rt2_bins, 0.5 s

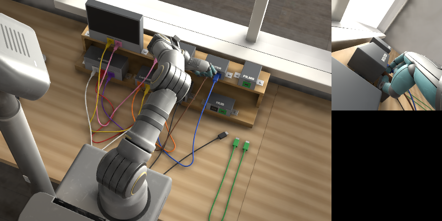R 591 -59 905, 19 -35 -92, 2 -93 36, 0, tips 13 30 89, 15 47 91, 5 38 53. Base. Camera -395 -268 2160, 53 19 -83, 39 -92 4

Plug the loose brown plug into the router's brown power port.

0 128 128 128 128 128 128 235 125 112 135 125 145 137 128 128 128 128 128 128
